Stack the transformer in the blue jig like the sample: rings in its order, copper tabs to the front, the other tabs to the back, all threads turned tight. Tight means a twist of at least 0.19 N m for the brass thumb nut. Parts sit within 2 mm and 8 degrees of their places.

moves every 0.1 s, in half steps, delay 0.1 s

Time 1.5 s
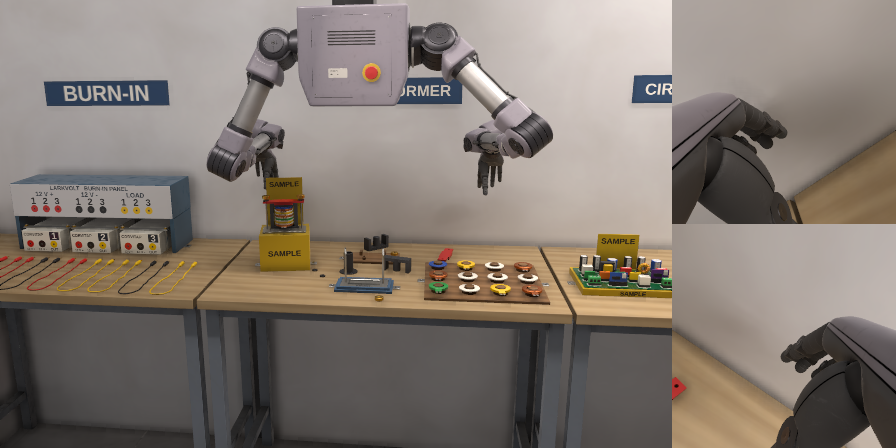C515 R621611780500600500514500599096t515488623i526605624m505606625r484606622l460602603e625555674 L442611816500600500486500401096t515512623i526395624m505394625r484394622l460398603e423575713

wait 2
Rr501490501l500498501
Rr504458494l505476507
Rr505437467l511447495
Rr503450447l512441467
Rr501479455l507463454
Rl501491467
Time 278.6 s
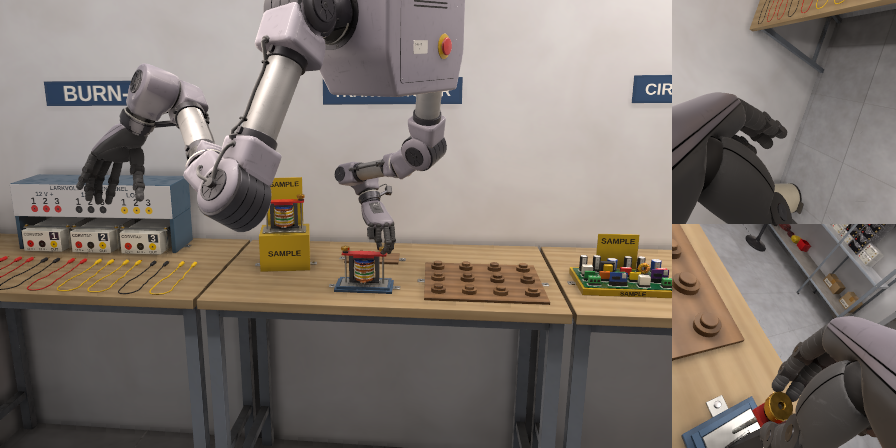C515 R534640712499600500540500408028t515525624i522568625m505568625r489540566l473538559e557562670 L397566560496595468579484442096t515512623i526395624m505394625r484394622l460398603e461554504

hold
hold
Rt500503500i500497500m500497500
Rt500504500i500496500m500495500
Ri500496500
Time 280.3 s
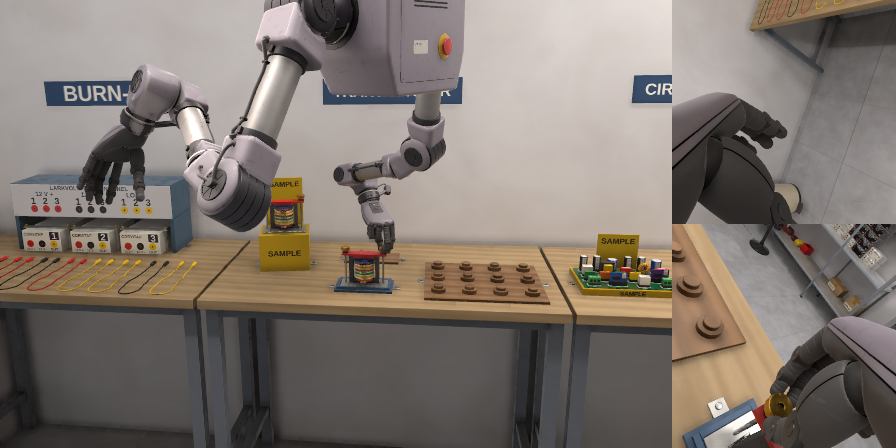C515 R534640712500600500541500409016t515530624i522562625m505560625r489540560l473538555e556562670 L397566560496595468579484442096t515512623i526395624m505394625r484394622l460398603e461554504

R502500499500530500500
R502500499500536500500r500501498l500501498
R500500500500538500500t504525491i499487495m500489495r500501498l500501498
R499500498498538501500t504528489i499485495m500488494
R499500498499538503500t505531487i499483494m500486493r500501499l500501499
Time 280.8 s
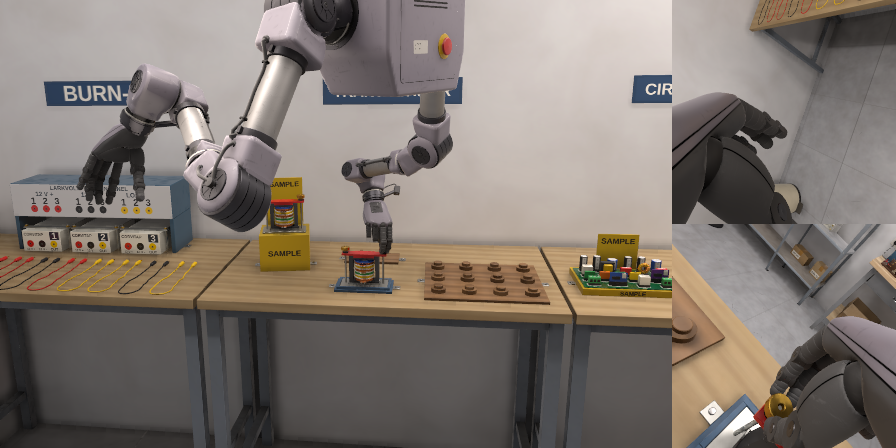C515 R534640712501600500513500401016t514530624i522562625m505560625r488541557l472539552e562560672 L397566560496595468579484442096t515512623i526395624m505394625r484394622l460398603e461554504

R502500499501538502500t504524492i499487496m500490496r500501499l500501499
R501500497500538500500t504523492i499488496
R499500498500538500500t505526490i499486495m500489495
R500500500500538500500t506530488i499485494m500488494
R500500500500538500500t505528489
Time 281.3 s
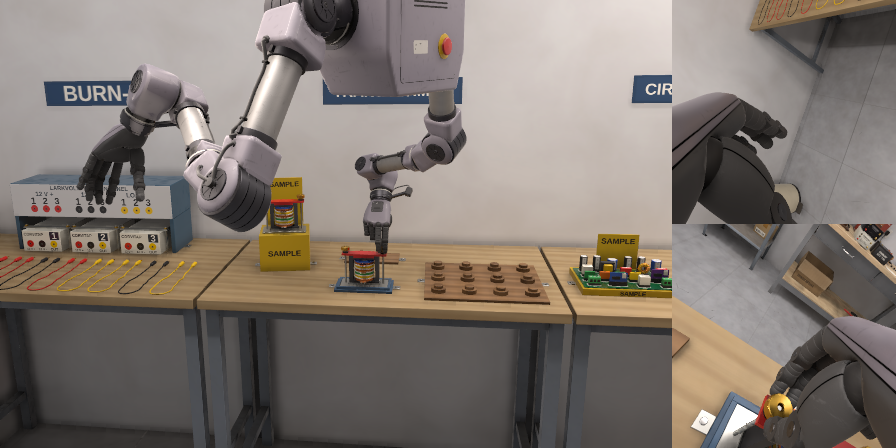C515 R534640712501600500477500403016t514530624i522562625m505560625r488543555l472540551e571558674 L397566560496595468579484442096t515512623i526395624m505394625r484394622l460398603e461554504

R502500499501538502500t505530488
R501500497501536502500t505527490i499486495m500489495
R499500498498538501500t506530488i499485494m500488494
R499500498498538501500t506533485i499483493m500486493
R501500497501538502500i499483494
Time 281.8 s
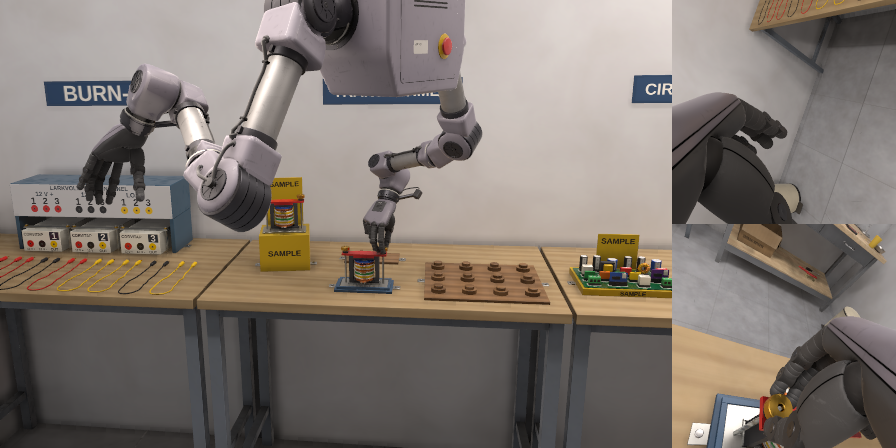C515 R534640712501600500444500417015t514530624i522561625m505559625r488543555l472540551e581555673 L397566560496595468579484442096t515512623i526395624m505394625r484394622l460398603e461554504

R501500497501536502500t506533486
R499500498500536500500
R499500498500538500500
R499500498501538502500
R501500497501538502500
